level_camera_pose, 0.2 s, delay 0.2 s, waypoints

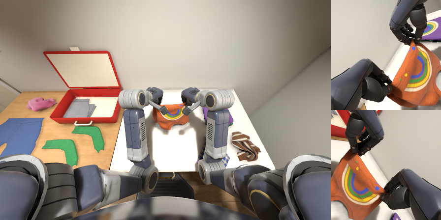R 108 461 368, 0 98 20, -47 -17 86, 0, tips 15 42 124, 16 60 126, 3 55 125, -13 50 122, -28 53 110. L -40 459 369, 0 98 19, -47 17 -87, 0, tips 16 -38 123, 22 -51 126, 2 -47 125, -12 -47 122, -28 -49 109. Base. Head 0 54. Camera 1429, 0 81 58, 100 0 0
R527615342500598520453483586000t500500500i500500500m500500500r500500500l500500500 L490615342500598519453517413000t500500500i500500500m500500500r500500500l500500500 B500500500 E500500

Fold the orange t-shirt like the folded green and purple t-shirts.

R527623352500598521453481586000t506534481i504477490m502490495 L490622352500598521454519413000t504465481i497523489m503510494 E501500
